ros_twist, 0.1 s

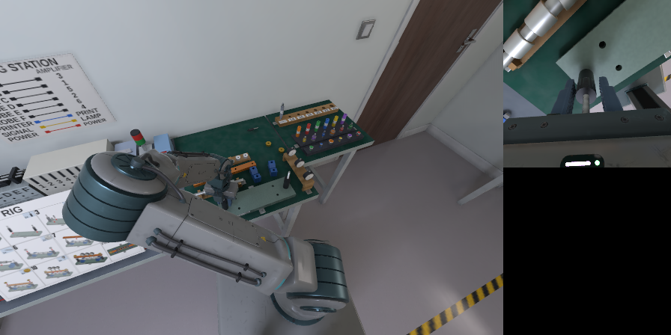R 393 187 69, 0 -1 -100, -36 -93 0, 34. Base. Head -9 52. Camera -2 139 770, 61 -9 -78, -15 -99 0

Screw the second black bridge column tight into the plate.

twist: {linear: {x: 0.000, y: 0.000, z: 0.000}, angular: {x: 0.00, y: 0.00, z: 1.72}}
gripper: {position: 0.041}
cmd_vel: {linear: {x: 0.000, y: 0.000}, angular: {z: 0.00}}
head: {pan: 0.00, tilt: 0.00}
